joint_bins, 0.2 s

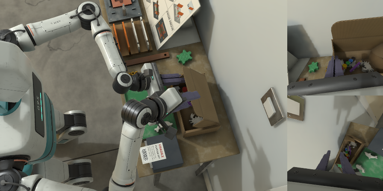R joints 91 23 -49 89 -121 92 123, 630 -82 1065, 69 28 -67, -64 -21 -74, 41. L joints 85 21 -91 99 -164 82 92, 667 65 892, 93 7 -37, 10 -99 5, 2. Torso joints 202. Base. Camera 439 -408 2033, 5 35 -93, 99 -17 -1

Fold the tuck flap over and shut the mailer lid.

129 119 135 105 134 123 138 81 128 128 128 128 128 128 128 7 128 128 128 128
